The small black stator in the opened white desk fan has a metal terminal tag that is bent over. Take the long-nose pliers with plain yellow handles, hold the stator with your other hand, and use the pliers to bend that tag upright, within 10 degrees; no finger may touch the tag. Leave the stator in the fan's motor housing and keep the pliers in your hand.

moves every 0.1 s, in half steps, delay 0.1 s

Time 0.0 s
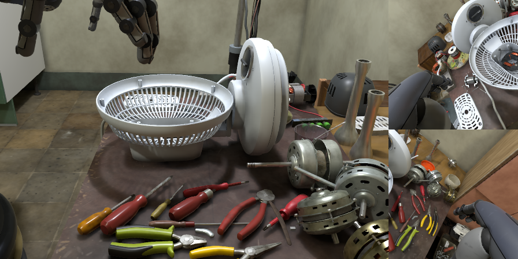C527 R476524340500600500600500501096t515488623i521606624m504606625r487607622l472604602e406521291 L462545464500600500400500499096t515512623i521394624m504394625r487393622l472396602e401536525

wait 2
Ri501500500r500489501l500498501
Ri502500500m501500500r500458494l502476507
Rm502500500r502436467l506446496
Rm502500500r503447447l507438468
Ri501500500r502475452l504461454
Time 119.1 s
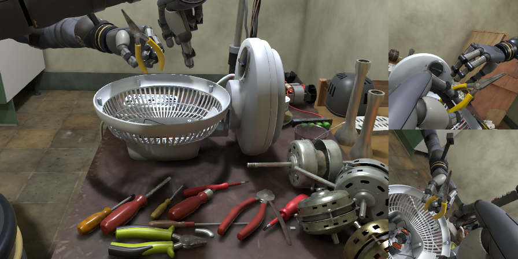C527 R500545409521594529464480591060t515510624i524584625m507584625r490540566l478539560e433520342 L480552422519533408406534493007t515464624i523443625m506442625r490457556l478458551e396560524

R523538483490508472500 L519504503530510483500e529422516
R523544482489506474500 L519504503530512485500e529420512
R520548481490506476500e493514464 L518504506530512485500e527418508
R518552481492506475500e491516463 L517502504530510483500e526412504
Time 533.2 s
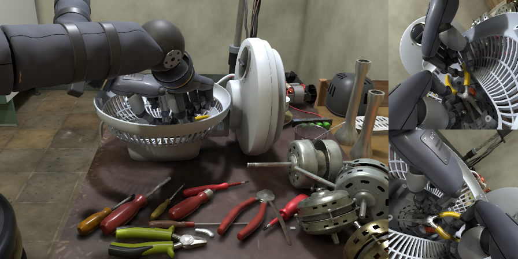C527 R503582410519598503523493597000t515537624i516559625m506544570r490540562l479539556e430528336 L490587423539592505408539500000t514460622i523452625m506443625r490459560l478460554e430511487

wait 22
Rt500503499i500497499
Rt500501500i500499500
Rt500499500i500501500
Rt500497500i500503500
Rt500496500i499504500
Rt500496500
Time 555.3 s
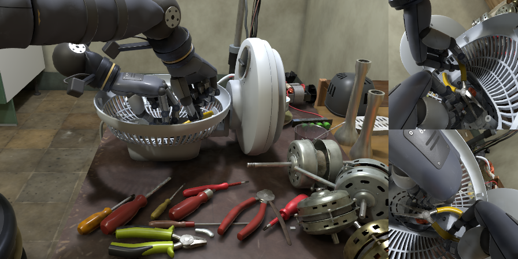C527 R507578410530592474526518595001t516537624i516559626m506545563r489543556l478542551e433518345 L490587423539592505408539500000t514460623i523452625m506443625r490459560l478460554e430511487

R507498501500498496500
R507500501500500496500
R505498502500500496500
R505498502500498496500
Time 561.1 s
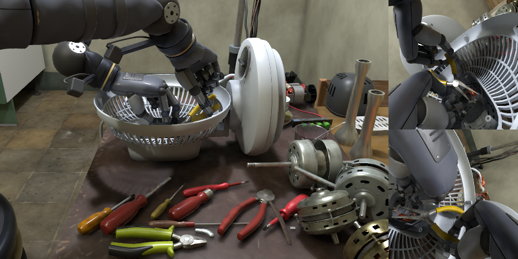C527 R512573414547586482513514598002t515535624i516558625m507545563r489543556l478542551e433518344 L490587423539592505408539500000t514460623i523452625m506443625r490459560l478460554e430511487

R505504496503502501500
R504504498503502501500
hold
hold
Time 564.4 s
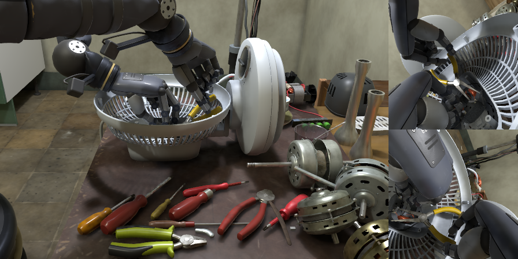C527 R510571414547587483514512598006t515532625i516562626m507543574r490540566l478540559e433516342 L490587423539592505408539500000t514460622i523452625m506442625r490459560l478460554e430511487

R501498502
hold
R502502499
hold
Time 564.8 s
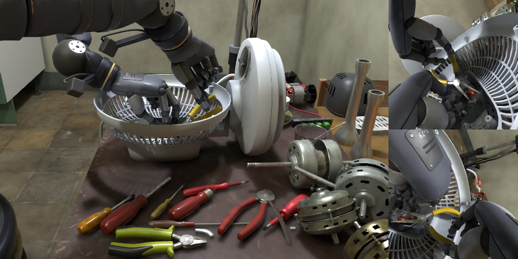C527 R510570414546587483514512598006t515532625i516562626m507543574r490540566l478540559e433516342 L490587423539592505408539500000t514460623i523452625m506443625r490459560l478460554e430511487

hold
hold
R503502503500498500500t500498500i499503500
R503502503500496500500t500497500
R501502506499494503500t499494500i499506500
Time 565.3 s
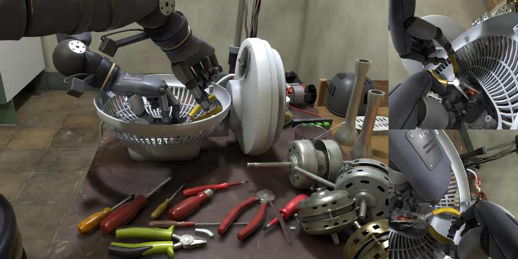C527 R510569414547587483513512598007t515531625i515563626m507543574r490540566l478540559e433516342 L490587423539592505408539500000t514460623i523452625m506443625r490459560l478460554e430511487

R501502506499490503500t500498500i500502500
R501502508501490502500t500494500i500507500
R501502508501490502500t500498500i500502500
R499500509499488503500t500492500i500508500
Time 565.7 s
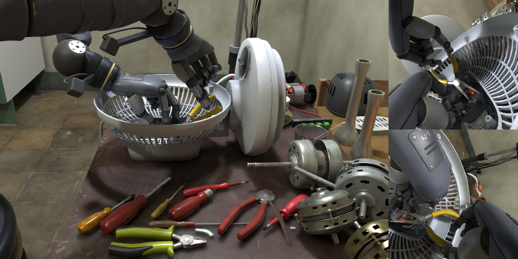C527 R510569416547587486506512599015t515526625i515568626m507543574r490540566l478540559e433517343 L490587423539592505408539500000t514460623i523452625m506443625r490459560l478460554e430511487

R499502509499488503500t500498500i500501500
R499504509501490502500t500491500i500508500
R501504506501490502500t500498500i500501500
R502504506500490500500t500491500i500509500
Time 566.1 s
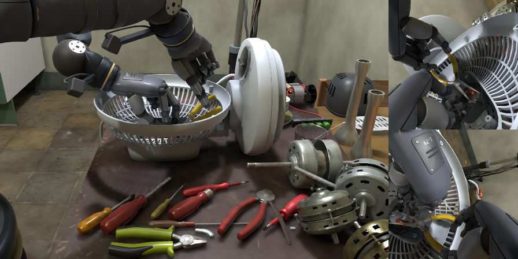C527 R509569418547588490498512599024t515520625i515574626m507543574r490540566l478540559e433518345 L490587423539592505408539500000t514460622i523452625m506443625r490459560l478460554e430511487

R503504507498490501500t500499500i500501500
R502506510499490503500t500491500i500509500
R501506508501488502500t500499500i500501500
R502506506501488502500t500491499i500509499
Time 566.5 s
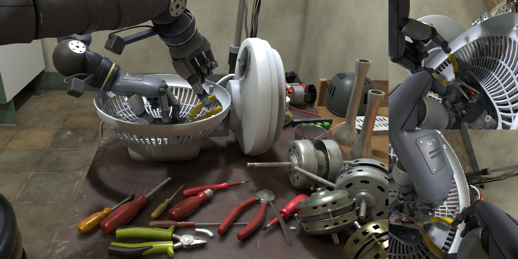C527 R509569419547588493490513599033t515514625i515580626m507543574r490540566l478540559e433519347 L490587423539592505408539500000t514460622i523452625m506443625r490459560l478460554e430511487

R503504507499490503500t501497499i500503499
R502506510499490503500t501489500i500511500
R501506508500490500500t500497500i500503500
R502506506500492500500t500490500i500509500
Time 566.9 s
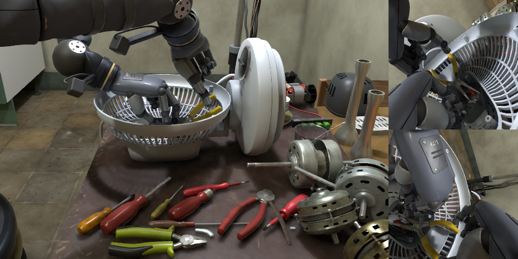C527 R509569421547588497482513598045t515506624i515588626m507543574r490540566l478540559e433520350 L490587423539592505408539500000t514460623i523452625m506443625r490459560l478460554e430511487

hold
R503504501499498503500i500506500
hold
hold
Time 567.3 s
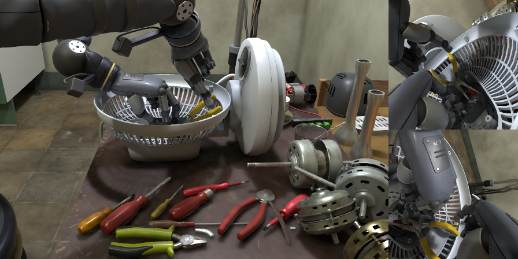C527 R509570422546589498479513597056t515499624i515595626m507543574r490540566l478540559e433520352 L490587423539592505408539500000t514460623i523452625m506443625r490459560l478460554e430511487

R504502500
hold
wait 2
R503506501
R503508501502502499500
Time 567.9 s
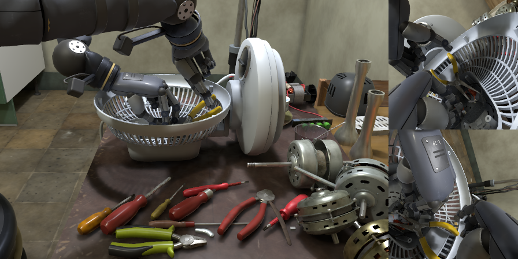C527 R509569422546589498479513597056t515498624i515596626m507543574r490540566l478540559e433520352 L490587423539592505408539500000t514460622i523452625m506443625r490459560l478460554e430511487

R502510499504502498500
R501512497504502498500
R501512497503502497500
R500512500503502497500
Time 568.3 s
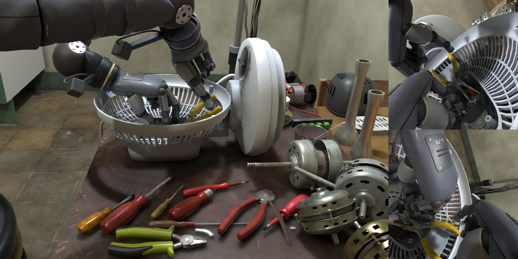C527 R509571421548588500481511597056t515498624i515596626m507543574r490540566l478540559e433521349 L490587423539592505408539500000t514460622i523452625m506443625r490459560l478460554e430511487

R500514500506502498500
R502514499504504498500
R502512499502502499500
R504510500502500499500
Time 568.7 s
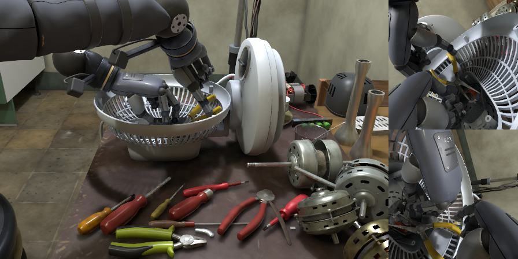C527 R509573421550587501483509598056t515498624i515596626m507543574r490541566l478540559e433523347 L490587423539592505408539500000t514460622i523452625m506443625r490459560l478460554e430511487

R506510499
R506510499
R505510502
R505510502
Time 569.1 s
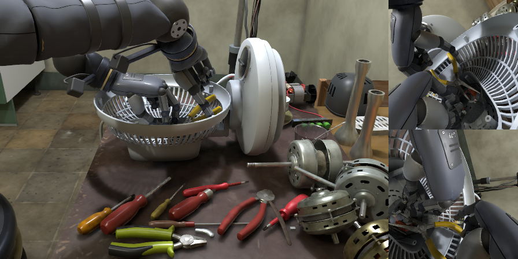C527 R509574421550587502483508598056t515498624i515596626m507543574r490540566l478540559e432524348 L490587423539592505408539500000t514460623i523452625m506443625r490459560l478460554e430511487

R504508500
R504506500
hold
hold
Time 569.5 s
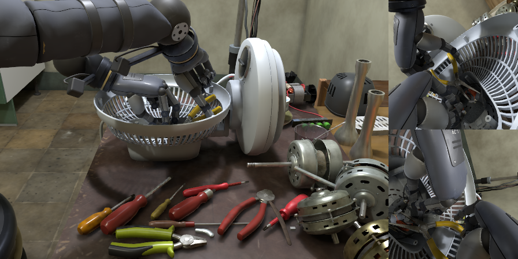C527 R510575421550587502483508598056t515498624i515596626m507543574r490540566l478540559e432525348 L490587423539592505408539500000t514460622i523452625m506443625r490459560l478460554e430511487

hold
R502504499t500504500i500498500
R501504497t500509501i500493501m500500498r500500498l501500499
R501504497500502500500t500502500i500499500m499500500r500499500l501499500
Rt500506500i500495500m500500499r500500499
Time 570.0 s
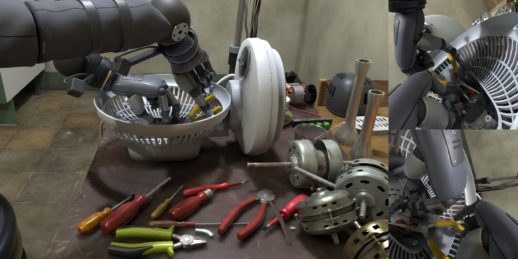C527 R510575421550587502483508598050t515503625i515592626m507543573r490540565l479540559e432525347 L490587423539592505408539500000t514460622i523452625m506443625r490459560l478460554e430511487

R504504498t500497500i500501499m500500501r500500501
Rl500500501
hold
hold
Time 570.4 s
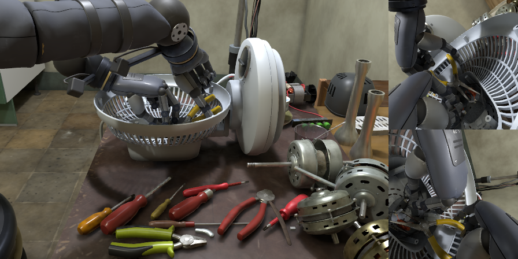C527 R510575421550587501484508598052t515501625i515593625m506543574r490540566l479539560e432525347 L490587423539592505408539500000t514460622i523452625m506443625r490459560l478460554e430511487

Ri500499500
R504502498503504501500t500504500i500494500m500500499r500500499l500500499
R504502498503506501500t500502500i500498500m499500500r499500500l500501500
R506502498503506501500t500502500i500496500r500500499l500500499
Ri500501500m500500501r500500501l500500501
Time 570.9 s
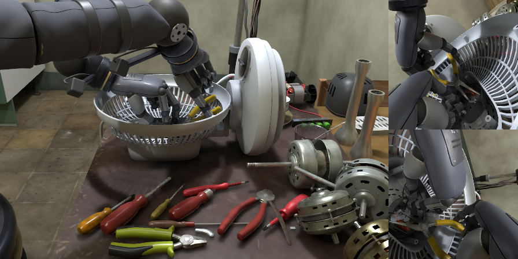C527 R510575421550587501486507599049t515503625i515590625m506543574r490540566l479539559e432525346 L490587423539592505408539500000t514460622i523452625m506443625r490459560l478460554e430511487

hold
hold
R504504498503502501500t500501500i500497500
R504504498503504501500t500506500i500491500m500500498r500500498l501500498
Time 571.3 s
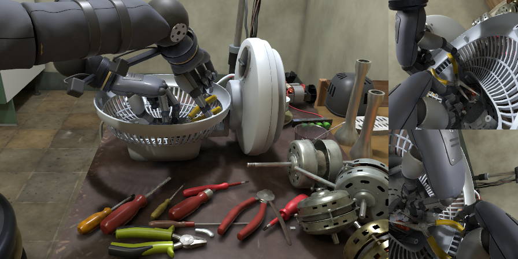C527 R510575420550587501488506599049t515503625i515590625m506543574r490540567l478539560e432525346 L490587423539592505408539500000t514460622i523452625m506443625r490459560l478460554e430511487

R504502498503504501500t499500500i500497500m500500499r500500499l500500499e503492497
R504500498503504501500t500504500i500495500r500500499
R504502498503504501500t500507500i500493500m500500497r500500497l500500498
Rt500501500i500503500m500500501r500500501l500500501
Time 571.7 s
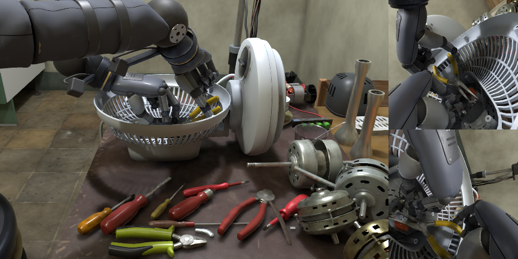C527 R511574420549587502491504600042t515507625i515584625m506543573r490540565l478539559e432524345 L490587423539592505408539500000t514460623i523452625m506443625r490459560l478460554e430511487

Rr500500501
R503504501i500507500
Ri500502500
Rl501500500
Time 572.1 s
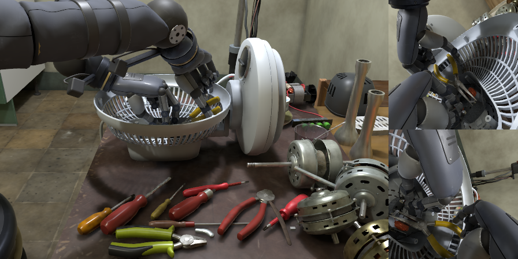C527 R511574420549587502491503600045t515506625i515588625m506543574r490540566l478539560e432524345 L490587423539592505408539500000t514460622i523452625m506443625r490459560l478460554e430511487

hold
R504504500501502502500
R505504502501504502500
R505504502499504503500
R503504503499504503500
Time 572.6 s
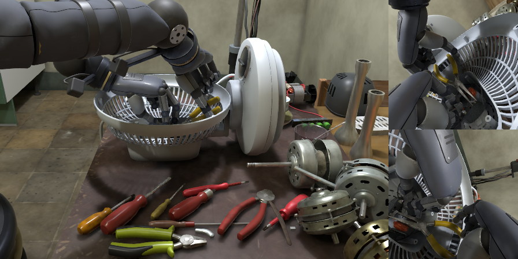C527 R511575420549587501493503600045t515506625i515588625m506543574r490540566l479539560e432524346 L490587423539592505408539500000t514460623i523452625m506443625r490459560l478460554e430511487

hold
R503504501501500502500
hold
hold
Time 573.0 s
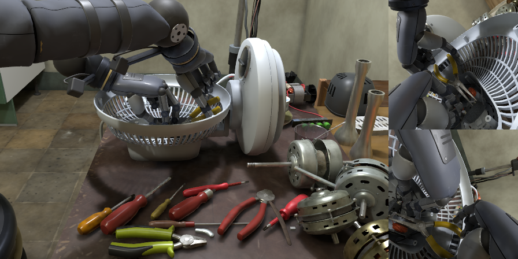C527 R511575420548588500494503600045t515506625i515588625m506543574r490540566l479539560e432524346 L490587423539592505408539500000t514460623i523452625m506443625r490459560l478460554e430511487

R504504498i500498500
Rt500503500i500495500
Ri500495500
Rt500503500i500495500
Rt500503500i500495500
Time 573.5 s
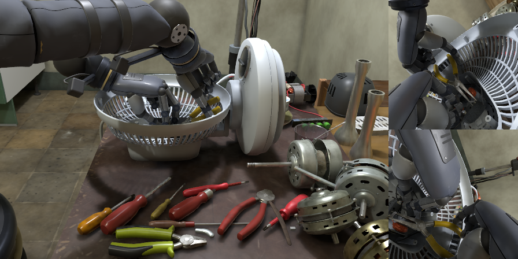C527 R511575420548588500494503600041t515507625i515584625m506543574r490540566l479539560e432524346 L490587423539592505408539500000t514460623i523452625m506443625r490459560l478460554e430511487

Rt500503500i500495500
Rt500502500i500497500
Rt500503500i500496500m500500497r500500497l500500498
Rt500504500
Rm500500497r500500497l500500497
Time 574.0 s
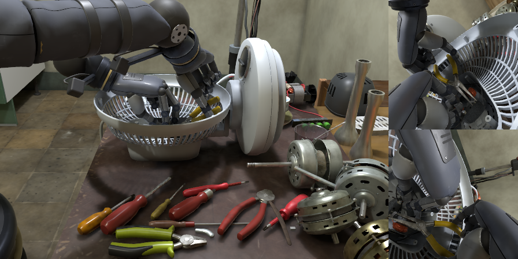C527 R511575420548588500494503600039t515508625i515582625m506543573r490540565l479539559e432524346 L490587423539592505408539500000t514460623i523452625m506443625r490459560l478460554e430511487

Ri501495500m500500497r500501497
Rl500501498
Rm500500498
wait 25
Rt501504500
hold
Rt501505500i500495500
Rt501509499i500490499m500501498r500501498l500500499
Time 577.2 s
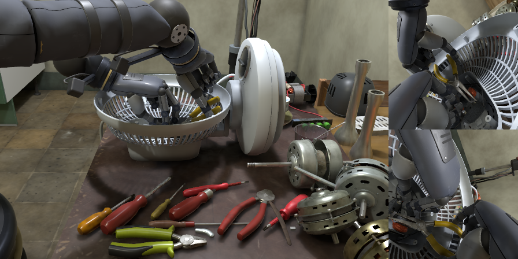C527 R511575420548588500494503600038t515509625i515581625m506543569r490541561l478540556e432524346 L490587423539592505408539500000t514460623i523452625m506443625r490459560l478460554e430511487

R502504499502500499500t501511499i501488499m500500497r500500497l500501498
R502502499504498500500t501512499i501487498
Rt501512499i501486498m500500497r500501497l501501498
R502502499503498501500l500501498
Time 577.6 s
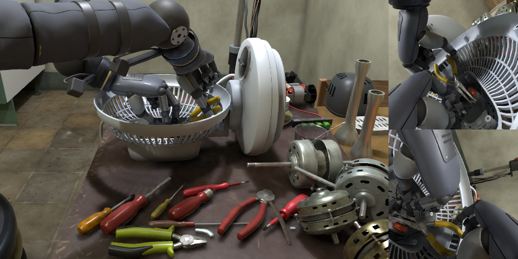C527 R511574420548588503493501600035t515511624i515579625m506544566r490541558l478541553e432525346 L490587423539592505408539500000t514460623i523452625m506443625r490459560l478460554e430511487

R500502500504498500500m500501498
Rt501512499m500501498r499501498l500500498
hold
R502502499500500500500
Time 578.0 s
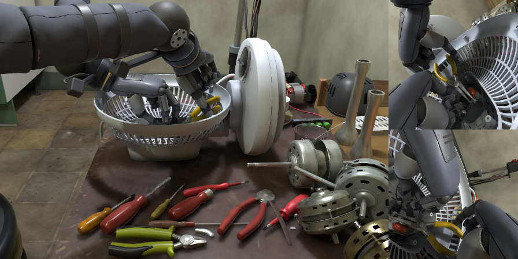C527 R511574420548588504492499600036t515512624i514579625m506545563r490543556l478542551e432525345 L490587423539592505408539500000t514460623i523452625m506443625r490459560l478460554e430511487

hold
Rt501513499i502486498
Rt502518498i503480497
R502502499503498501500t502519498
R501502497504498500500i502479497
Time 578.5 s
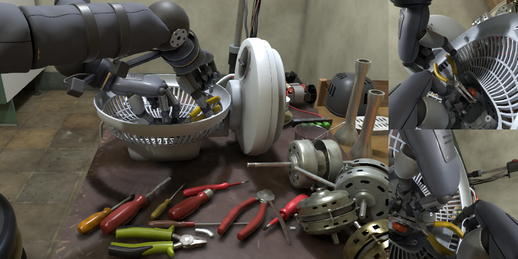C527 R511574420548587505492499600035t515512624i515579625m506545563r490543556l478541551e432525344 L490587423539592505408539500000t514460623i523452625m506443625r490459560l478460554e430511487

R501502497506498499500t501520497
Ri502479496
R501502497504498500500
hold
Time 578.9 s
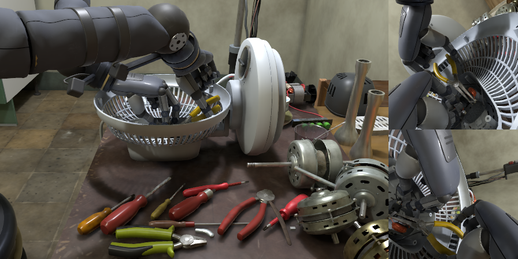C527 R511574420549587508491496599035t515512624i515579626m506545563r490543556l478541551e432527343 L490587423539592505408539500000t514460623i523452625m506443625r490459560l478460554e430511487

R502504499503498501500
hold
hold
R500502500503498501500
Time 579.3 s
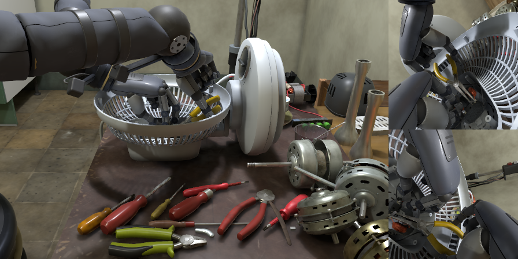C527 R511574419549587509490495599035t515512624i515579626m506545563r490543556l478541551e432527343 L490587423539592505408539500000t514460623i523452625m506443625r490459560l478460554e430511487

R499500498504498500500t501523496i503474494
R501500497506498499500t501525496i503473494
R501502497506496499500
R501502497504496500500
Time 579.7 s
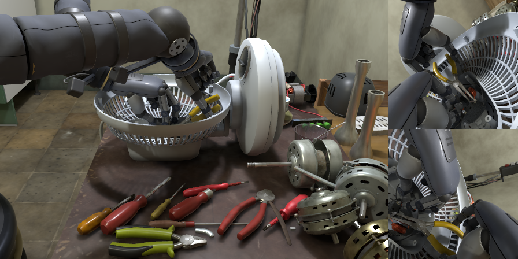C527 R511574419549586513488492599034t515513624i515579626m506545563r490543556l478541551e431528342 L490587423539592505408539500000t514460623i523452625m506443625r490459560l478460554e430511487

R501502497505498502500
R501502497507498501500
R501502497506496499500
hold
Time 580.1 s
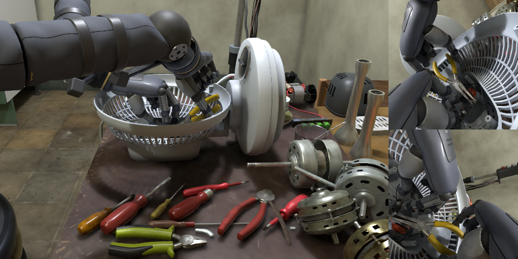C527 R511573419549586516487489598034t514513624i515579626m506545563r490543556l478541551e431530341 L490587423539592505408539500000t514460623i523452625m506443625r490459560l478460554e430511487

hold
hold
hold
hold
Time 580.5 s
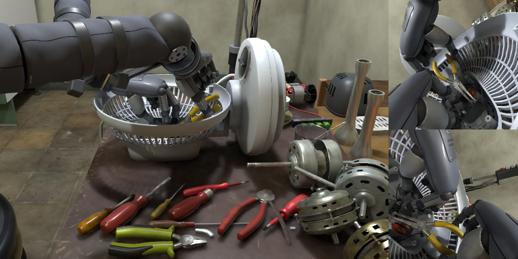C527 R511573419549586517486488598034t514513624i515579626m506545563r490543556l478541551e431530341 L490587423539592505408539500000t514460623i523452625m506443625r490459560l478460554e430511487

hold
hold
hold
R502504499
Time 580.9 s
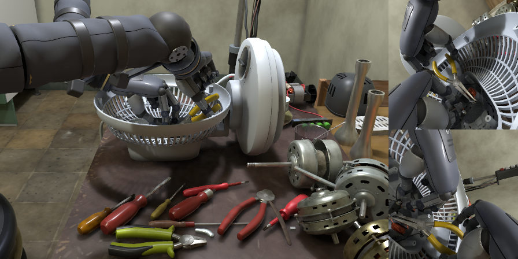C527 R511573419549586517486488598033t514513624i514578626m506545563r490543556l478541551e431530341 L490587423539592505408539500000t514460623i523452625m506443625r490459560l478460554e430511487

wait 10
R502504499503500501500
R501502497504498500500
R501502497504496500500
R501502497504496500500
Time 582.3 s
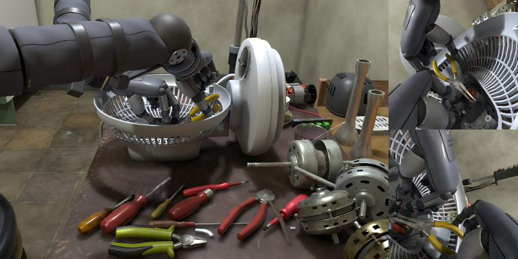C527 R511573419549585520485486598033t514513624i514578626m506545563r490543556l478541551e430531340 L490587423539592505408539500000t514460623i523452625m506443625r490459560l478460554e430511487

R501502497504498500500
R501502497504498500500
R499502498506496499500
R499502498506496499500
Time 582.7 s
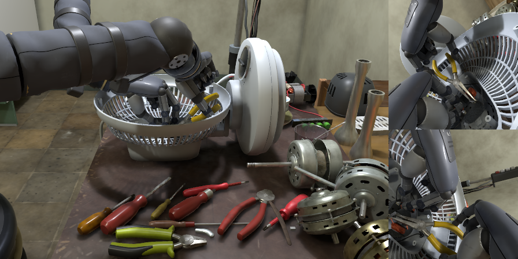C527 R510573419549584523484483597033t514513624i514578626m506545563r490543556l478541551e430532340 L490587423539592505408539500000t514460623i523452625m506443625r490459560l478460554e430511487

R501502497506498499500t503524496
R501502497504498500500
hold
hold
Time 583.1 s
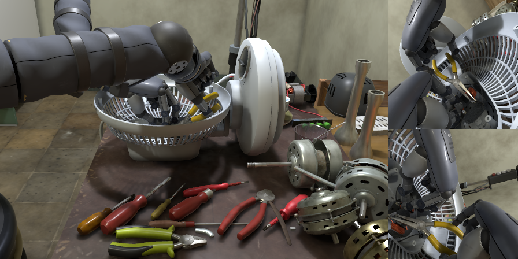C527 R510573418549583526483480596033t514513624i515578626m506545563r490543556l478541551e429533339 L490587423539592505408539500000t514460623i523452625m506443625r490459560l478460554e430511487

hold
hold
hold
hold
